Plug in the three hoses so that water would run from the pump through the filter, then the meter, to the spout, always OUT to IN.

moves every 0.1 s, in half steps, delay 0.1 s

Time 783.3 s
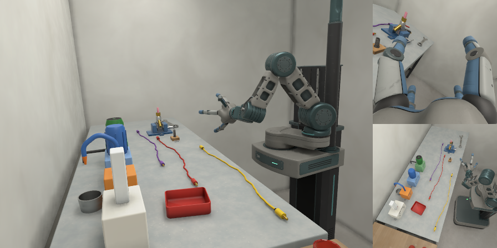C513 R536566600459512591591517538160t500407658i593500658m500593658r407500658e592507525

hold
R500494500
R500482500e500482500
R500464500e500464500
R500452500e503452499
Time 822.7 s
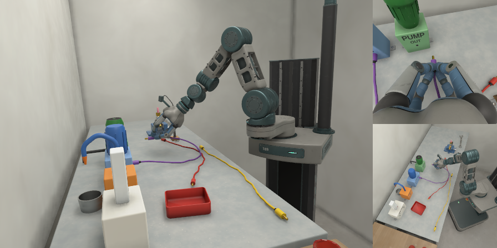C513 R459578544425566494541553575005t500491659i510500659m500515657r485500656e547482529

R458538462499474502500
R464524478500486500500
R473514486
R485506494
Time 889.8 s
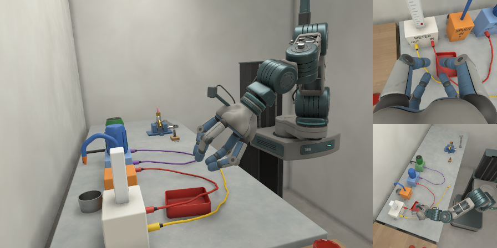C513 R509559411432573495546548574036t500472657i527500658m500528657r473500657e595489464

R497500508 B503500500
R496498509 B504500499
R495498511 B506500499
R493500514 B507500500
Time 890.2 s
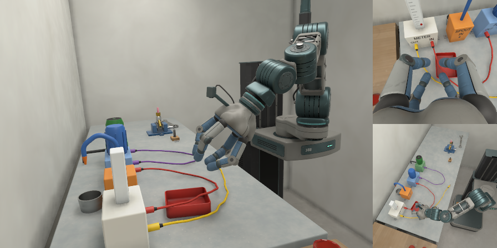C513 R509559411432573495546548574036t500472657i527500658m500528657r473500657e595488464

R496500517 B508500500
R495500518 B509500500
R494500520 B511500500
R493500522 B512500500
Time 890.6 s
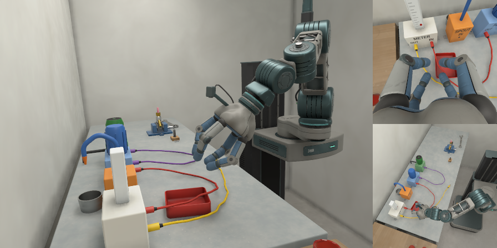C513 R509559411432573495546548574036t500472657i527500658m500528657r473500657e597487463

R493500524 B512500500
R492500526 B513500500
R490500529 B514500500
R490500529 B515500500
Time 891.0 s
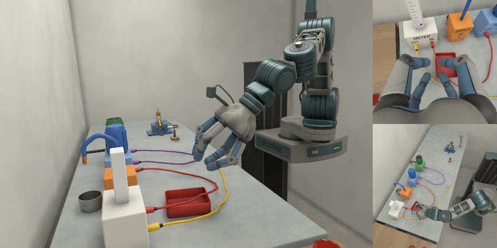C513 R509559411432573495546548574036t500472657i527500658m500528657r473500657e598485460

R489500531 B515500500
R489498531 B516500500
R489500531 B517500500
R490500532 B517500500
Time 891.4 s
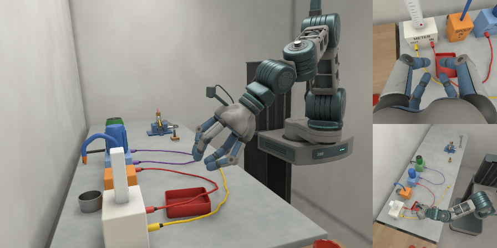C513 R509559411432573495546548574036t500472657i527500658m500528657r473500657e600484459

R489500534 B516500500
R486498534 B517500500
R487500533 B517500500
R489500531 B517500500
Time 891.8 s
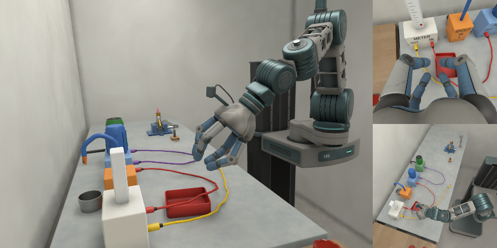C513 R509559411432573495546548574036t500472657i527500658m500528657r473500657e603482454

R489500534 B516500500
R489500534 B516500500
R490500532 B516500500
R490500529 B515500500
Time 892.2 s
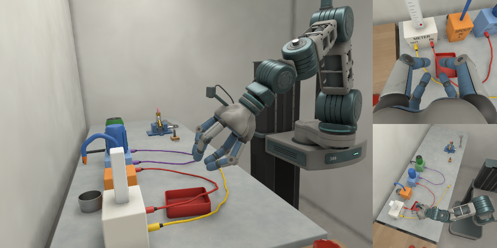C513 R509559411432573495546548574036t500472657i527500658m500528657r473500657e605480451

R490500529 B514500500
R491500528 B514500500
R492500526 B513500500
R491500523 B512500500
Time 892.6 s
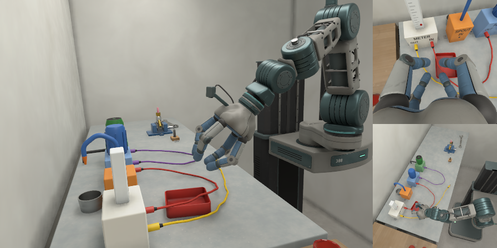C513 R509559411432573495546548574036t500472657i527500658m500528657r473500657e607480448

R491498523 B511500500
R493498522 B510500500
R494500515 B509500500
R495500514 B508500500
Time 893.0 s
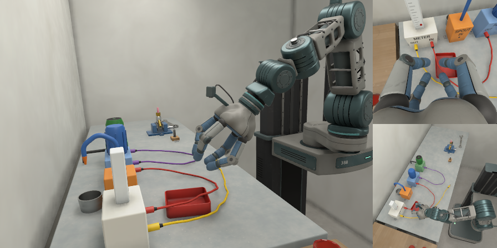C513 R509559411432573495546548574036t500472657i527500658m500528657r473500657e608479446

R497500512 B506500500
R497500512 B505500500
R496500509 B504500500
R497500505 B503500500
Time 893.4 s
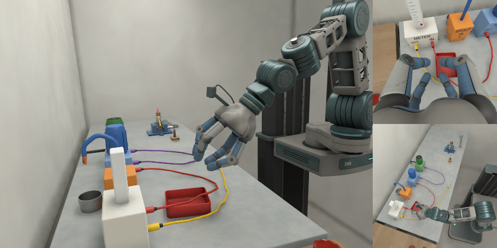C513 R509559411432573495546548574036t500472657i527500658m500528657r473500657e609479445

hold
hold
hold
hold
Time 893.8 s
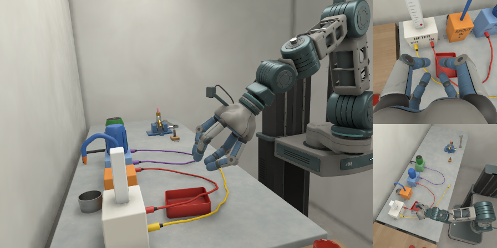C513 R509559411432573495546548574036t500472657i527500658m500528657r473500657e609479445

R502500508500504500500
R503502521500510500500
R506504541500518500500
R510508556500526500500
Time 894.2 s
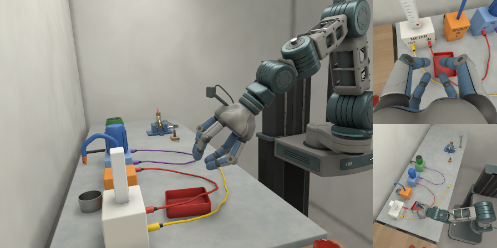C513 R509559416432573499551548571036t500472657i527500658m500528657r473500657e609479445

R513510569500534500500
R513510577500538500500
R513510579500538500500
R512510581501538498500
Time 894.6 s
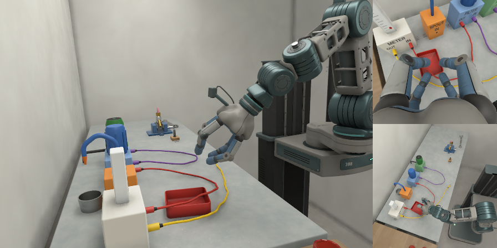C513 R512562432434573516567549555036t500472657i527500658m500528657r473500657e610479445

R512508581503538499500
R513508579502538501500
R513510579500538500500
R512510578500538500500e490514493
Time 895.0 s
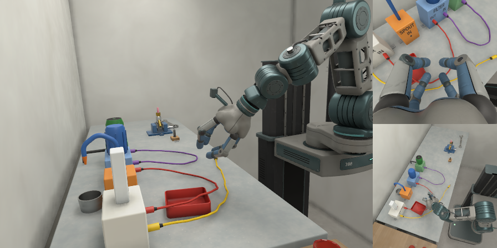C513 R514563449441573533580549535036t500472657i527500658m500528657r473500657e609479445

R511510580501540498500e492526490
R513508579501538498500e496542495
R515508581500538500500e492544502
R514510582502538501500
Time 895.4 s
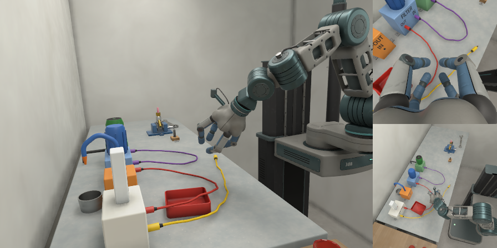C513 R517565466453574548587548512036t500472657i527500658m500528657r473500657e607486445

R512510581502538501500
R509510579502538501500e477548513
R513510579500538500500e468548515
R515510581500538500500e463538516
